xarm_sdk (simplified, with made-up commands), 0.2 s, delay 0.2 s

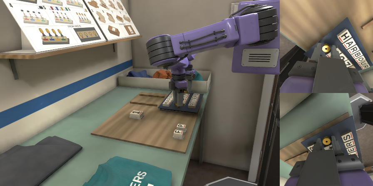R 374 -176 63, 0 0 -100, -96 26 0, 34. L 365 36 62, 0 0 -100, 65 -76 0, 35. Base. Camera 118 952 452, 43 -84 -33, -90 -44 -5
right.set_servo_cartesian([373.9, -176.0, 63.1, -179.8, -0.2, -105.3])
right.set_gripper_position(312)
left.set_servo_cartesian([364.6, 35.7, 62.3, 180.0, 0.0, 40.9])
left.set_gripper_position(313)
base.move(0.0, 0.0, 0.0)

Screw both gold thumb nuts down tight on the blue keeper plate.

right.set_servo_cartesian([374.0, -175.9, 63.2, -179.9, -0.1, -98.8])
left.set_servo_cartesian([364.7, 35.6, 62.2, 180.0, 0.0, 47.9])
